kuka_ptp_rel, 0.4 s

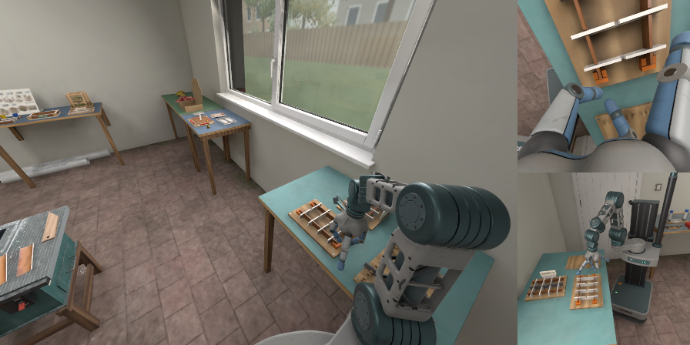R joints 60 -46 3 127 4 50 107, 423 -233 77, 0 -4 -100, -56 -83 4, 10, tips 0 -15 157, 124 0 138, 0 15 157, -125 0 138. Torso joints 543. Base. Camera 27 153 712, 81 -9 -57, -11 -99 0

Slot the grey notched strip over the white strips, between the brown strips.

PTP_REL {A1 14.42, A2 -5.61, A3 -3.42, A4 3.51, A5 -1.79, A6 -0.69, A7 -33.04}
GRIP(10.1)
